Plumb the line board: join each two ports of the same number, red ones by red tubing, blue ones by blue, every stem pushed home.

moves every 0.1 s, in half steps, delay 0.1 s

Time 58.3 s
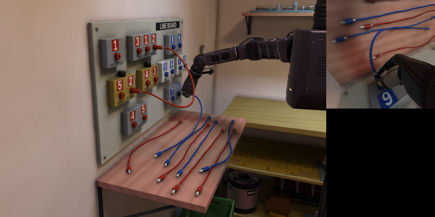C517 R529598632470561573480571432002t512530604i513551605m505537553r491536547l482535543e602536588

R493498500
hold
hold
hold
R498498496
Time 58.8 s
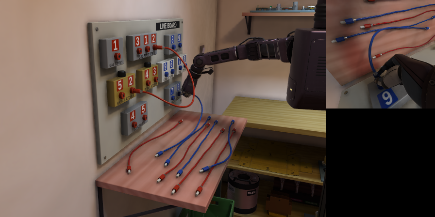C517 R529598632470561573480571432002t512530604i513551605m505537553r491536547l482535543e601536588

R503498495t503523489
R507500493
R511500491
hold
hold
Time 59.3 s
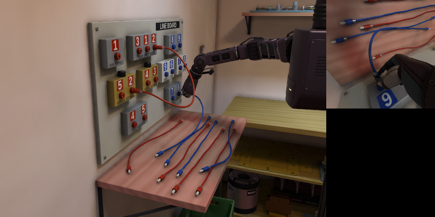C517 R530598631469561573480571432002t512529604i513551605m505537553r491536547l482535543e603536589

hold
R501498498
R501498498500502500500
R501498498503510507500
R501500496504516512500
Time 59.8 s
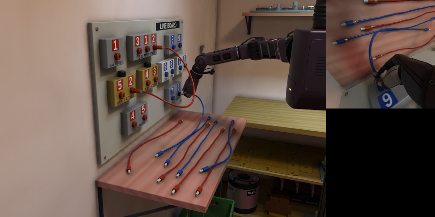C517 R530598631470561573479571432002t512529604i513551605m505537553r491536547l482535543e604536589

R498500496503514509500t504523490
R496498499502506504500
R493498500
R493498500
R492498502
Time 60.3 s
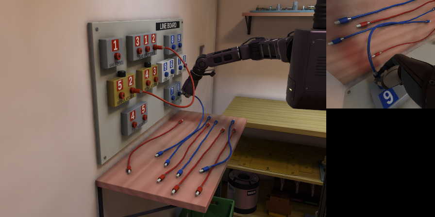C517 R529598631473558577470571436002t512529604i513550605m505537553r491536547l482535543e605536589

R492498502
hold
hold
hold
R494498501499498497500
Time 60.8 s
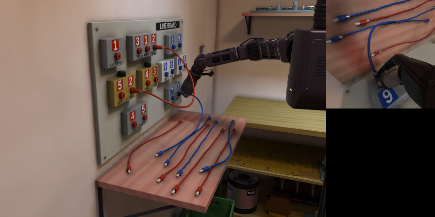C517 R528598632473558577470571436002t512529604i513551605m505537553r491536547l482535543e603537588

R489498502499494494500
R485498504497492493500
R482498505497492493500
hold
hold
